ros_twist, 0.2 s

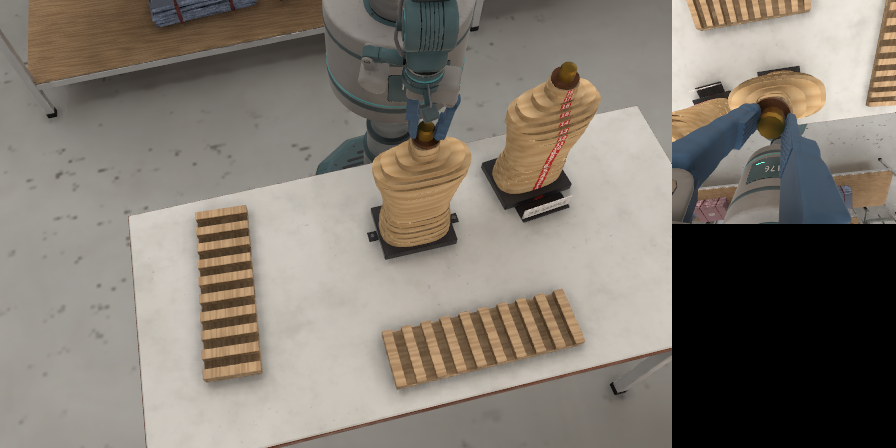R 411 -110 372, -1 0 -100, -48 -88 0, 31. Base. Camera 1042 -409 1283, -47 10 -88, 29 96 -5

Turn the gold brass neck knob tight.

twist: {linear: {x: -0.012, y: 0.010, z: 0.000}, angular: {x: -0.02, y: 0.00, z: -0.90}}
gripper: {position: 0.000}
cmd_vel: {linear: {x: 0.000, y: 0.000}, angular: {z: 0.00}}
